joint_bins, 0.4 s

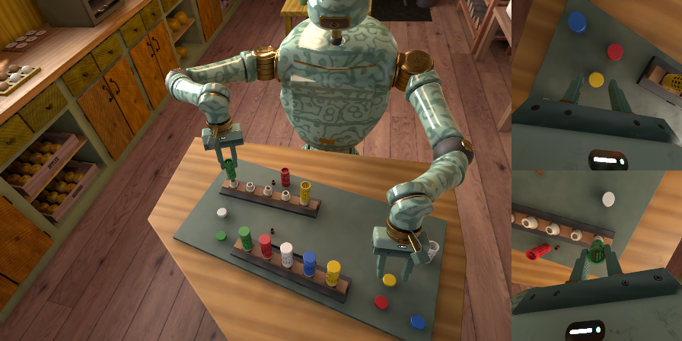R joints 110 55 -78 110 134 -119 -107, 517 -249 136, 15 7 -99, 40 -92 0, 27. L joints 87 25 -54 67 89 -114 -106, 711 232 53, 34 4 -94, 11 -99 0, 45. Torso joints 210. Base. Camera 1092 89 808, -62 -27 -74, -29 95 -11

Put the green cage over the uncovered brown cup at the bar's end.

117 129 129 131 116 135 124 59 122 128 127 128 121 137 124 104 128 128 128 128
